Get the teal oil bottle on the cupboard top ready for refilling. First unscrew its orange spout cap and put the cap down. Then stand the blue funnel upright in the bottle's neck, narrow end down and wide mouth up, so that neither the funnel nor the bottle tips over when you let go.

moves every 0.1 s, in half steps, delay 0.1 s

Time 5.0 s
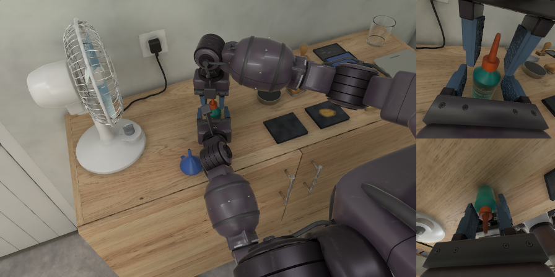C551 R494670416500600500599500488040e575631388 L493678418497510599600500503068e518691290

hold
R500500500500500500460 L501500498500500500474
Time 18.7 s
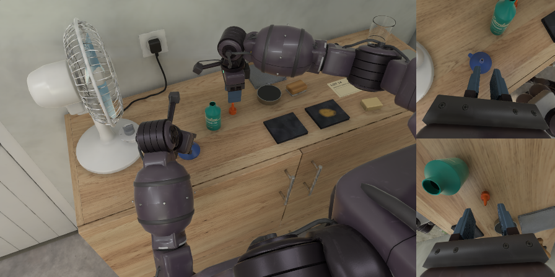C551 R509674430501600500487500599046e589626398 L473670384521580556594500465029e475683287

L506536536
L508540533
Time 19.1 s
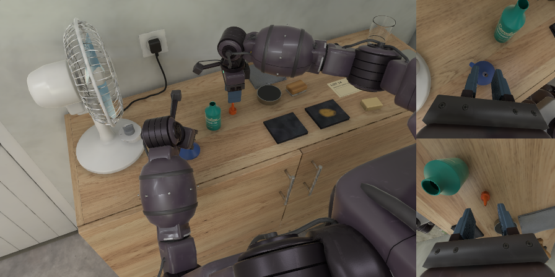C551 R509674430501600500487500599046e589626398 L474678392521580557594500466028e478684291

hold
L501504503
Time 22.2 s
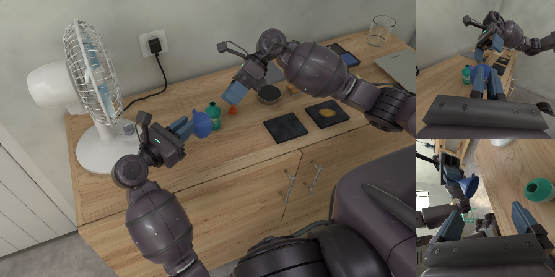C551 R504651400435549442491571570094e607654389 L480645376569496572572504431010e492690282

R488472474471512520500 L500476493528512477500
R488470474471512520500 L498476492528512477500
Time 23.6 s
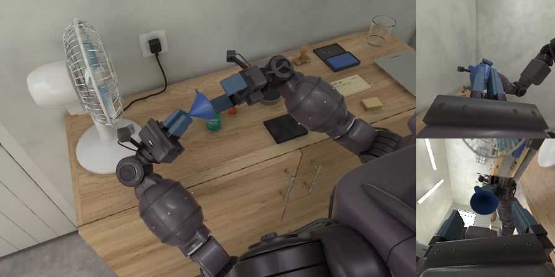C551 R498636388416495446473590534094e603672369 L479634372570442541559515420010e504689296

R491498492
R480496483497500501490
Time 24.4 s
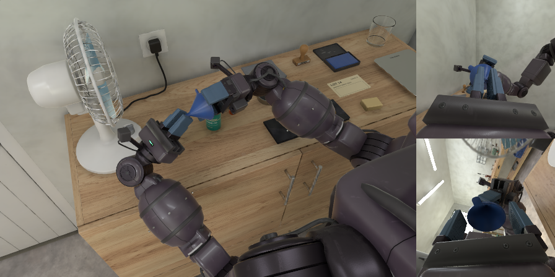C551 R486635379416494446472590533084e595671367 L479634372570442541559515420010e504689296

R491498495
R497500498
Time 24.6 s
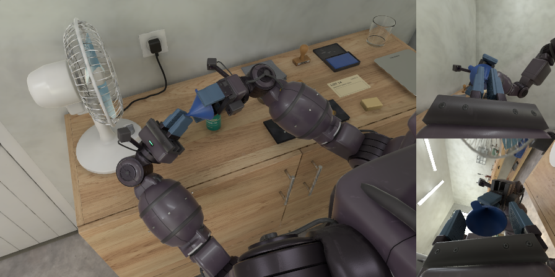C551 R485635378416494446472590532084e594670366 L479634372570442541559515420010e504689296

hold
R500500500500500500477
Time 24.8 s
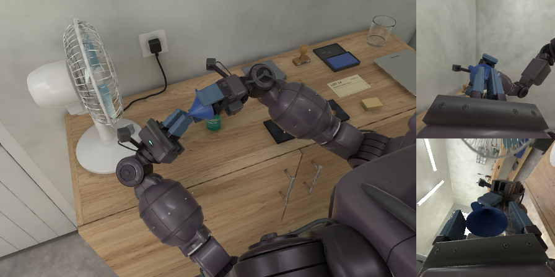C551 R484635378416494446472590532084e594670366 L479634372570442541559515420010e504689296

hold
hold
hold
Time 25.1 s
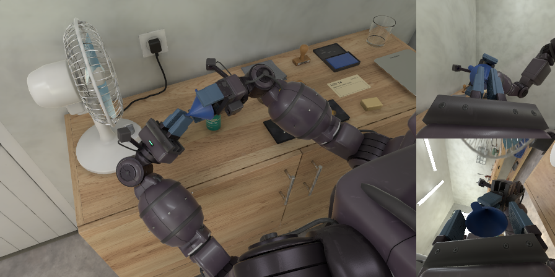C551 R484635378416494446472590532082e594670366 L479634372570442541559515420010e504689296

hold
hold
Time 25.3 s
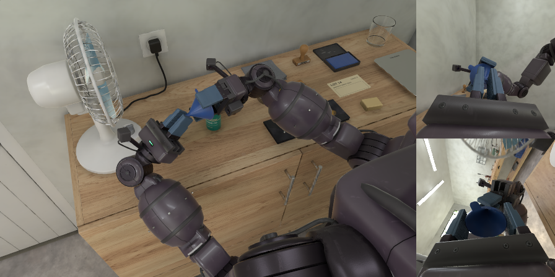C551 R485635378416494446472590533066e594670366 L479634372570442541559515420010e504689296

hold
hold
L500500500500500500524
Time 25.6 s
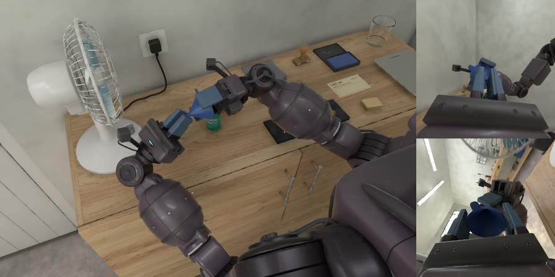C551 R485635378416494446472590533064e594670366 L479634372570442541559515420010e504689296

L498502499
L491508495
R502500501501498498500 L479518489
R503500507505498496500 L459532475
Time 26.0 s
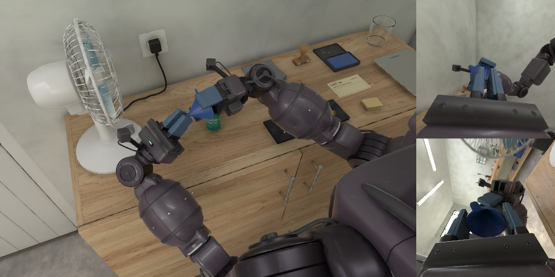C551 R484635378416494446473590533064e594670366 L478634372570442541559515420010e504689296

R504502512508498491500 L447538465
R505502519513496482500 L445536456
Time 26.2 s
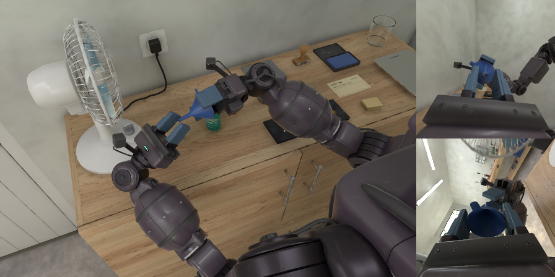C551 R485635379416496446474590534064e594669368 L474637370570442541559515420034e502690294

R506500528520494475500e503458551 L447530453e478500475
R508502533524494473500 L459520460
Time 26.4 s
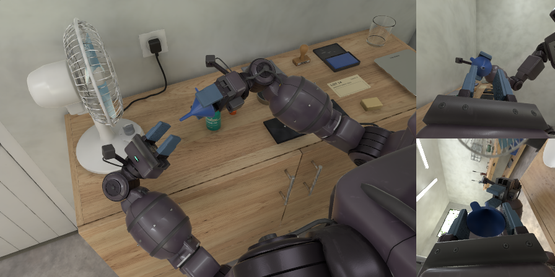C551 R485635380417503445478590538063e595667372 L468641365570442541559515420034e498690291

R509506531525494471500 L473512472
R507506530525494471500 L488506485
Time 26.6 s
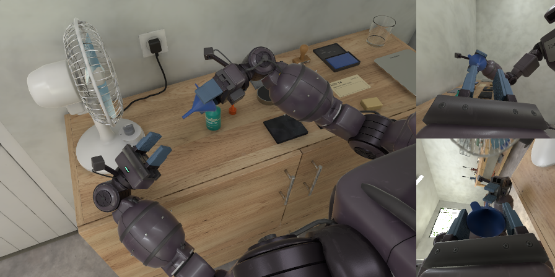C551 R486635385420520443489588547064e595659380 L463644360570442541559515420034e496690288

R507504530524494473500
R507506530524494473500
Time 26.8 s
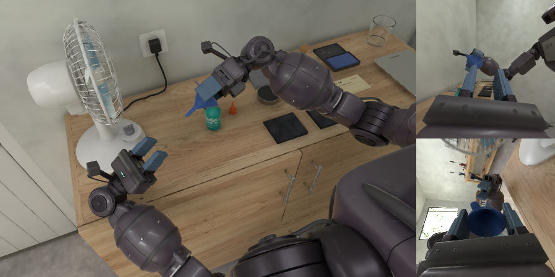C551 R487636388424533444497584555064e595653386 L462645358570442541559515420034e496690287

R507508530524496473500
R507508530523498470500
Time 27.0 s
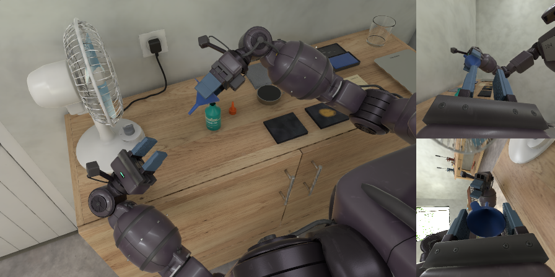C551 R487637390428543445502580560064e595650388 L462644358570442541559515420034e496690287

R508508533523502470500
R507508535524502473500
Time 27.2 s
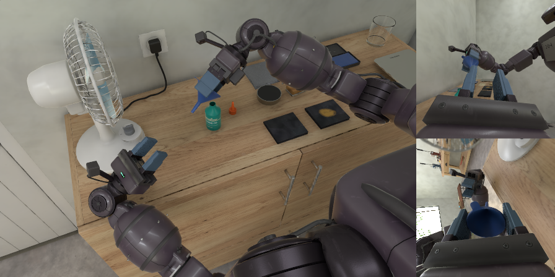C551 R488638394435558450512572568064e594641393 L462644358570442541559515420034e496690287

R505510534522504471500
R504510531523504470500
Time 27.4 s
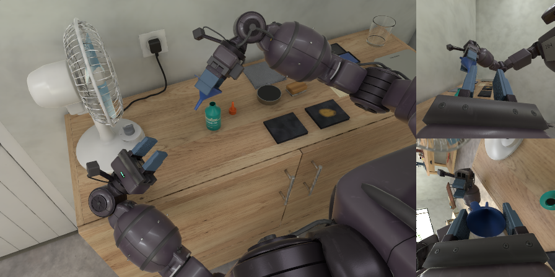C551 R489638397439565455517566573064e594638395 L462644358570442541559515420034e496690287

R504512531525504471500e483456513
R505512529525504471500 L500500500
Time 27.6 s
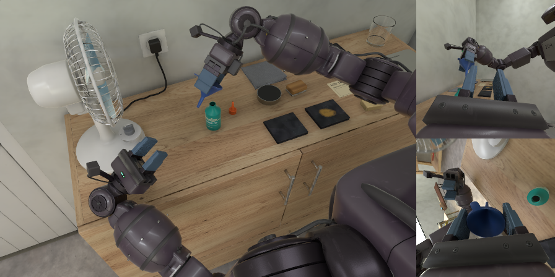C551 R489640401447575462526558578064e592633397 L462644359570442541559515420034e496690287

R505514529523504470500
R505512529522504471500
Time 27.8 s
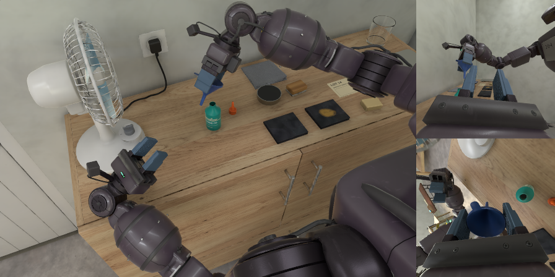C551 R490642405457586472534545583064e589626398 L462645359570442541559515420034e496690287

R504514528522504471500
R504514528525504471500
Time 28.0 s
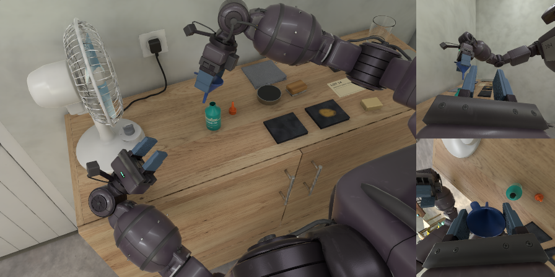C551 R490643407464590477538537585064e588624398 L462644359570442541559515420034e496690287

R505514526525504471500
R506512525522504471500
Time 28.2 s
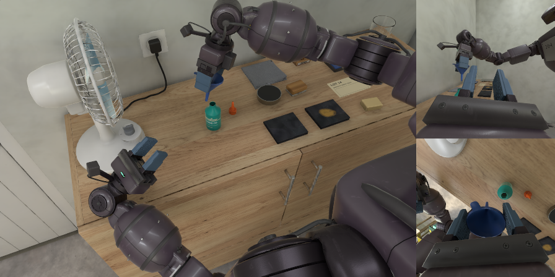C551 R491644410473595486542524587064e585619398 L462645359570442541559515420034e496690287

R505514522521504473500
R503520518517502480500
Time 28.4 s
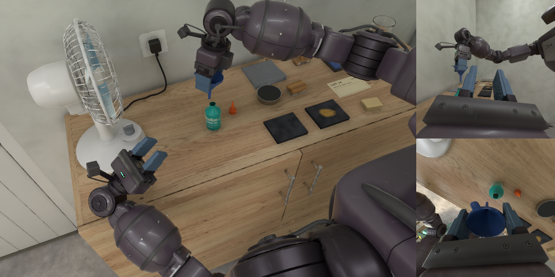C551 R492646413484598495546512588064e582616398 L462644359570442541559515420034e496690287

R502526515510500487500
R503526511
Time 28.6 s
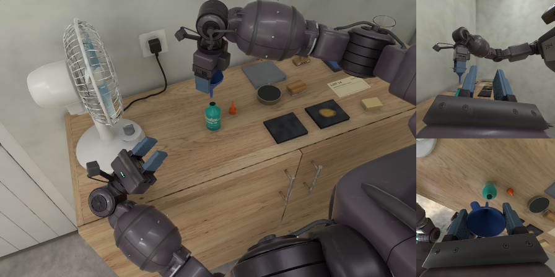C551 R492648415492600501547503588064e579613397 L462644358570442541559515420034e496690287

R500520504
R498512499
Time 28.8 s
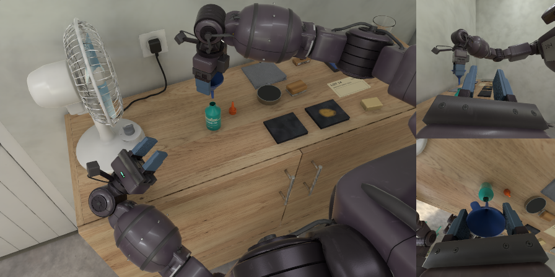C551 R492651417494600503547500588064e578614396 L462645359570442541559515420034e496690287

hold
hold
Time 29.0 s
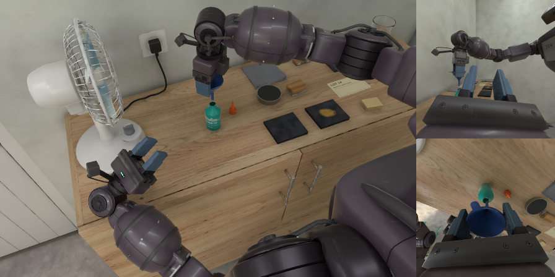C551 R492652416494600503547500588064e578614396 L462645358570442541559515420034e496690287

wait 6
R500502500
R501506498
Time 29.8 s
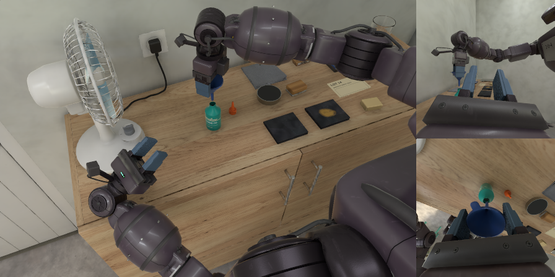C551 R492652416494600503547500588064e578615396 L462644359570442541559515420034e495690287

R501508498
R501510498497500501500
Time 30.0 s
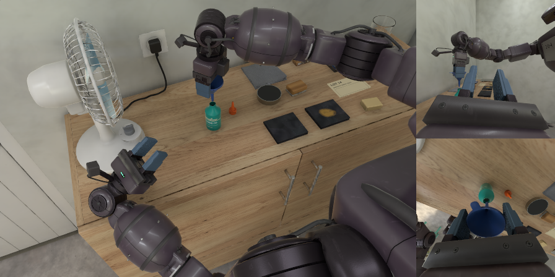C551 R492653416494600503547500588064e578615396 L462644359570442541559515420034e495690287

R498510499
R498510499
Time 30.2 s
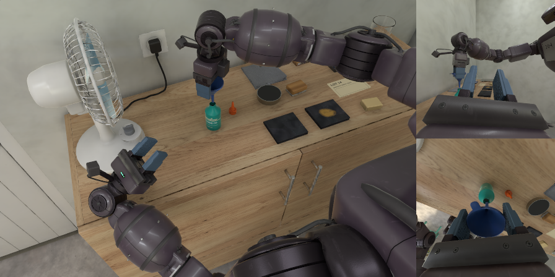C551 R492654416494600502547501588064e579615396 L462644359570442541559515420034e496690287

R500510500
R502512501
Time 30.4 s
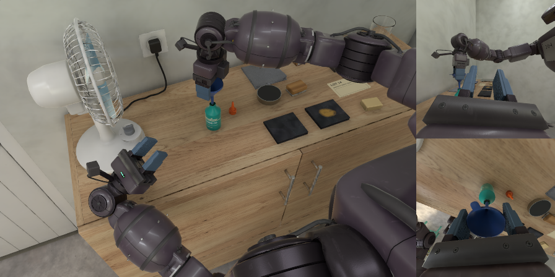C551 R492655416494600502547501588064e578616396 L462645359570442541559515420034e496690287

R500512500
R500512500
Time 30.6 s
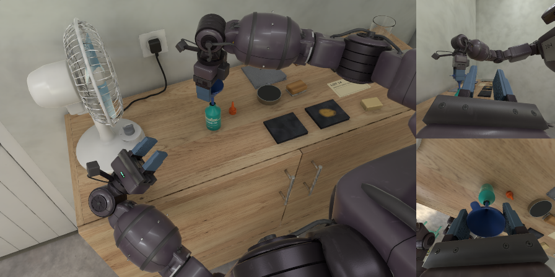C551 R492656416493600502547502588064e579617396 L462644359570442541559515420034e496690287

R500512500
R502512501
